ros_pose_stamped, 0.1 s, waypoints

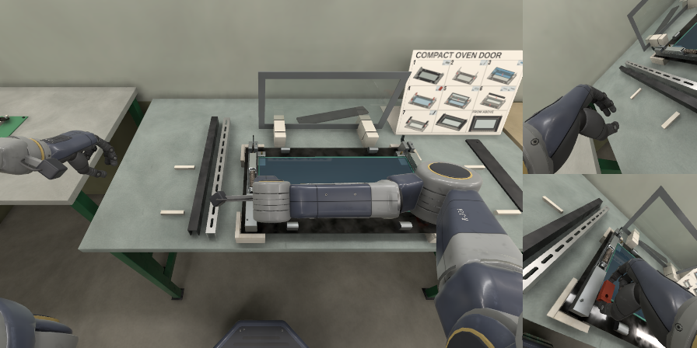R 438 -1 905, 0 0 -100, 100 0 0, 25, tips 16 19 124, 15 73 125, 7 45 63, -10 42 56, -22 42 51. L 469 373 1030, 17 -5 -98, -95 25 -18, 17, tips 15 -31 125, 23 -63 125, 6 -63 126, -10 -40 66, -21 -40 59. Base. Head 0 51. Camera 109 2 1454, 62 0 -78, 0 -100 0
right_pose: {position: {x: 0.4381, y: -0.0012, z: 0.9050}, orientation: {x: 0.707, y: 0.708, z: 0.002, w: 0.001}}
right_gripper: {position: 0.0247}
right_thumb: {thumb_x: 0.0158, thumb_y: 0.0193, thumb_z: 0.1240}
right_index: {index_x: 0.0155, index_y: 0.0729, index_z: 0.1252}
right_middle: {middle_x: 0.0067, middle_y: 0.0452, middle_z: 0.0625}
right_ring: {ring_x: -0.0100, ring_y: 0.0421, ring_z: 0.0561}
right_little: {little_x: -0.0220, little_y: 0.0421, little_z: 0.0507}
left_pose: {position: {x: 0.4691, y: 0.3726, z: 1.0301}, orientation: {x: -0.607, y: 0.789, z: -0.073, w: 0.053}}
left_gripper: {position: 0.0173}
left_thumb: {thumb_x: 0.0150, thumb_y: -0.0307, thumb_z: 0.1246}
left_index: {index_x: 0.0234, index_y: -0.0630, index_z: 0.1252}
left_middle: {middle_x: 0.0063, middle_y: -0.0629, middle_z: 0.1256}
left_ring: {ring_x: -0.0100, ring_y: -0.0404, ring_z: 0.0662}
left_little: {little_x: -0.0212, little_y: -0.0395, little_z: 0.0594}
base: {forward: 0.0000, left: 0.0000, turn_left: 0.000}
head: {pan: -0.001, tilt: 0.895}

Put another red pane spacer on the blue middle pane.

right_pose: {position: {x: 0.4381, y: -0.0021, z: 0.8974}, orientation: {x: 0.702, y: 0.712, z: 0.002, w: 0.003}}
right_gripper: {position: 0.0099}
right_thumb: {thumb_x: 0.0170, thumb_y: 0.0341, thumb_z: 0.1210}
right_index: {index_x: 0.0171, index_y: 0.0578, index_z: 0.1221}
right_middle: {middle_x: 0.0067, middle_y: 0.0444, middle_z: 0.0634}
right_ring: {ring_x: -0.0095, ring_y: 0.0409, ring_z: 0.0575}
right_little: {little_x: -0.0216, little_y: 0.0421, little_z: 0.0505}
left_pose: {position: {x: 0.4692, y: 0.3722, z: 1.0302}, orientation: {x: -0.607, y: 0.790, z: -0.072, w: 0.052}}
left_gripper: {position: 0.0163}
left_thumb: {thumb_x: 0.0150, thumb_y: -0.0300, thumb_z: 0.1246}
left_index: {index_x: 0.0232, index_y: -0.0622, index_z: 0.1260}
left_middle: {middle_x: 0.0063, middle_y: -0.0621, middle_z: 0.1247}
left_ring: {ring_x: -0.0101, ring_y: -0.0402, ring_z: 0.0655}
left_little: {little_x: -0.0215, little_y: -0.0395, little_z: 0.0587}
base: {forward: 0.0001, left: 0.0000, turn_left: 0.000}
head: {pan: 0.004, tilt: 0.894}
